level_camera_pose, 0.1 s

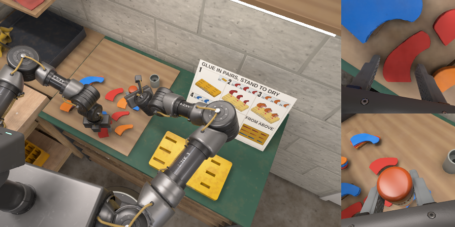R -162 958 581, -42 65 64, 84 0 54, 39. L -312 1090 452, 0 100 0, 100 0 1, 59. Base. Camera 1116, 1 90 44, 100 -1 0
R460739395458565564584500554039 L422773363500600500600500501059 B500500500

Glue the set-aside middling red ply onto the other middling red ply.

R460739395458564564584500554029
